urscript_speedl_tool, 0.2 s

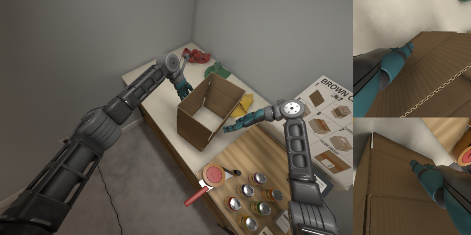R 258 570 340, -80 12 58, -21 85 -47, 25, tips 56 104 74, 26 144 97, 5 144 111, -17 144 98. L 103 558 394, 75 34 -56, 17 -92 -34, 25, tips 55 -104 74, 26 -141 100, 4 -148 109, -18 -143 100. Base. Head 10 62. Camera 1598, 0 88 47, 100 0 0

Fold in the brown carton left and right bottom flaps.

speedl(in_tool([0.000, 0.000, 0.000, 0.00, 0.00, 0.00]), a=5) # right
rq_move(178) # right
set_thumb([0.000, 0.000, 0.000]) # right
set_index([0.000, 0.000, 0.000]) # right
set_middle([0.001, 0.022, -0.021]) # right
set_ring([0.000, 0.000, 0.000]) # right
speedl(in_tool([0.000, 0.000, 0.000, 0.00, 0.00, 0.00]), a=5) # left
rq_move(183) # left
set_thumb([0.000, 0.000, 0.000]) # left
set_index([0.000, -0.006, -0.009]) # left
set_middle([0.000, 0.000, 0.000]) # left
set_ring([0.000, 0.000, 0.000]) # left
set_base([0.000, 0.000, 0.00])
set_head([0.00, 0.00])
